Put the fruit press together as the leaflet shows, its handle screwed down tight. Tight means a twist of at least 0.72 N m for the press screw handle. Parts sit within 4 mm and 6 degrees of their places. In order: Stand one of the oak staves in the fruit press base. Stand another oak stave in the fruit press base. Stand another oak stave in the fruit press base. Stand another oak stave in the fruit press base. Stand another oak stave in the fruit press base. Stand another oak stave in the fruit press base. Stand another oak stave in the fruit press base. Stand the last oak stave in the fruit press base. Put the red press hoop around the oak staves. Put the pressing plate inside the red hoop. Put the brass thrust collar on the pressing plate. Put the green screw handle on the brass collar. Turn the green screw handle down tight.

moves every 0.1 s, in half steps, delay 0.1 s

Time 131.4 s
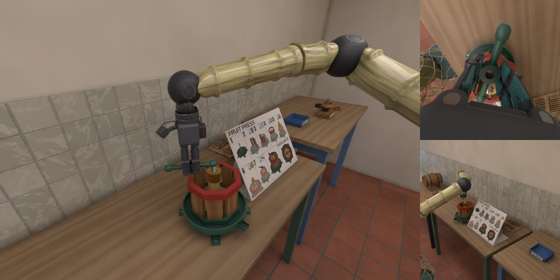C527 R485583372500600499477501597035e601511407

R527492514500464500500
R527492514500464500500
R528492512500464500500
R528492512500462500500
R527494514500462500500
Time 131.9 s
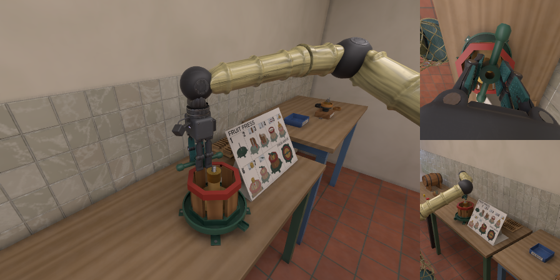C527 R493581376500600499444500583035e608514412

R527496514501464498500
R525496513501466498500
R523500512500468500500
R520506508500472500500
R514510507498480499500
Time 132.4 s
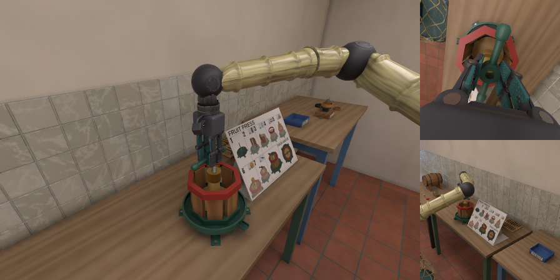C527 R500581380500600500419500558035e615516416

R509512505498488499500
R504508500
R503502499
hold
hold
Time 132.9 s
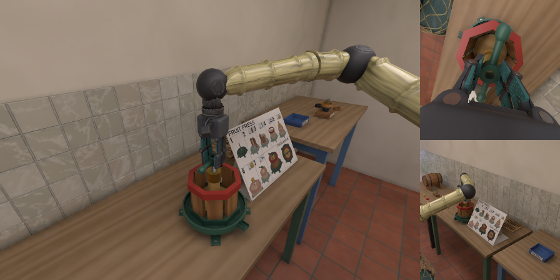C527 R501583380500600499416501554035e616518418

hold
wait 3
R498504499502498501500
R499510497
R501512498
R500508500
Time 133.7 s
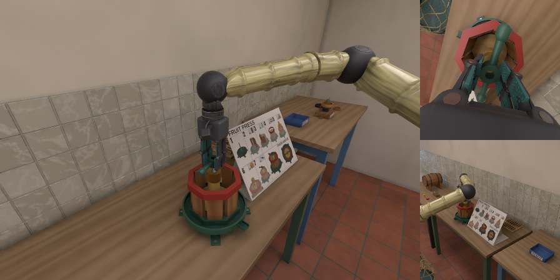C527 R501586380500600499415500553035e616519418

R500506500
R500504500
hold
hold
R498500499500544500500
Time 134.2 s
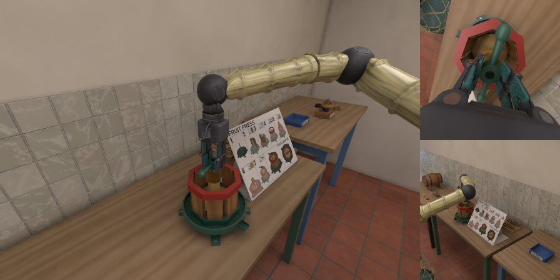C527 R501587380500600499418500557035e616519418

R498502499500588500500
R499502497500604500500
R499504497500604500500
R499504497500604500500
R499504497500604500500
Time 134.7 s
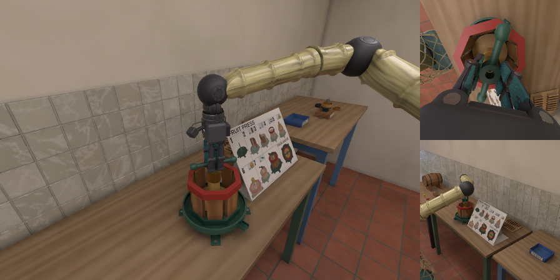C527 R501587380500600499502501600035e616510414

R499504497500604500500
R499504497500604500500
R499504497501604498500
R499502497499606497500
R497502496500610500500e494462472
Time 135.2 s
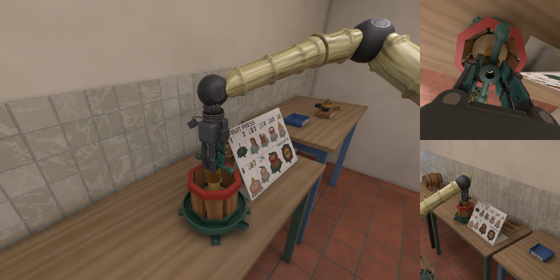C527 R501587380500600499585500552035e615499407

R497502496500610500500
R497502496500608500500
R497502496500608500500
R497502496500610500500
R497502496498610499500
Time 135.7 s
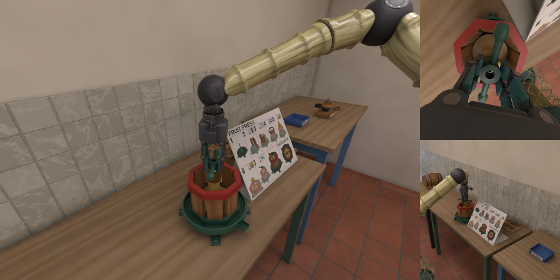C527 R502587381500600499588500452035e613487397

R497502496499608497500
R498502495499608497500
R497502496500580500500
R497502496500536500500
hold
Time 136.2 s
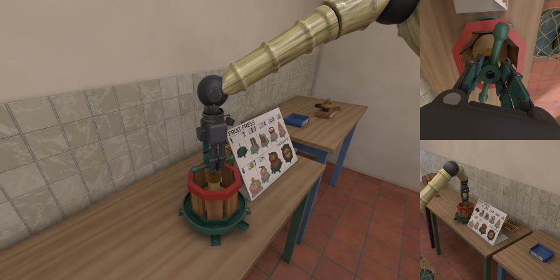C527 R502587381500600499539499408035e610477386

hold
R498498499500500500500
hold
hold
hold
R500498500
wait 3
R498500499500500500519
hold
hold
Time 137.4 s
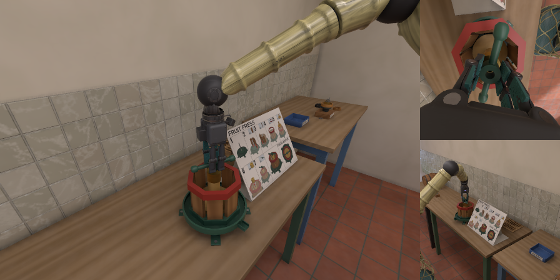C527 R501587381500600500538500408051e610477386

hold
hold
R501484498
R500462496
R504452502
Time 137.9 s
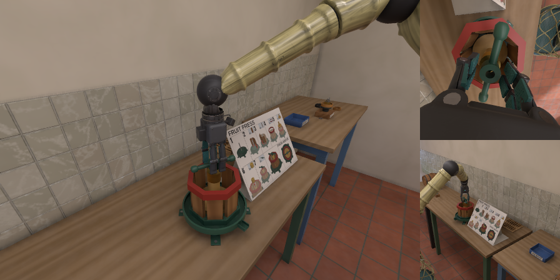C527 R501585380500600499538499408054e611476385

R507456513
R515472528
R522488545500498500460
R525498551500500500460
R525504551500500500460
